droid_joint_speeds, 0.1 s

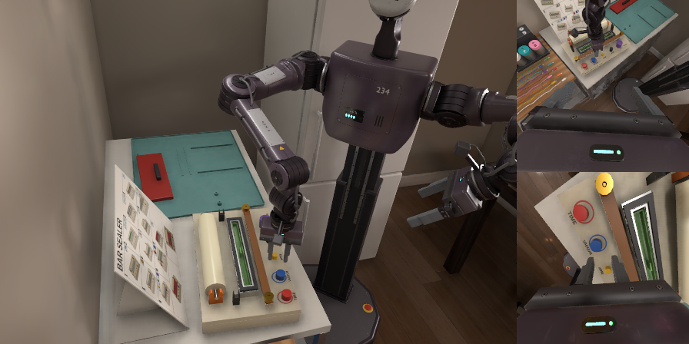R joints 91 21 -109 84 -71 3 133, 507 -80 1000, 0 0 -100, 36 -93 0, 32. L joints 138 66 -126 103 -63 53 49, 469 220 1287, -2 -67 -74, -100 3 0, 110. Torso joints 877. Base. Camera 1256 188 1830, -75 -35 -57, -46 89 6

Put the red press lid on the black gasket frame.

[0.08, 0.82, -0.03, 0.85, -0.02, -0.23, -0.17, 0.67, -0.01, 0.00, -0.01, -0.01, 0.00, 0.00, -0.01, 0.00, 0.003, 0.000, 0.000, 0.00]
